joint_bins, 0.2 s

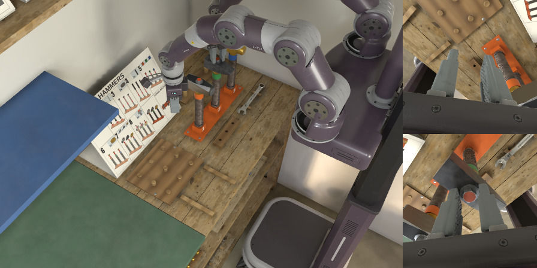R joints -12 51 23 69 0 37 -130, 526 -88 296, 0 0 -100, -61 -79 1, 25. L joints 1 38 45 57 0 40 -142, 525 197 306, 0 0 -100, 63 -78 0, 32. Torso joints 942. Base. Camera -85 1027 1452, 32 -53 -79, -85 -53 1

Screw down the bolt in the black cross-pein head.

129 129 127 127 130 130 36 58 128 128 128 128 128 128 128 86 128 128 128 128
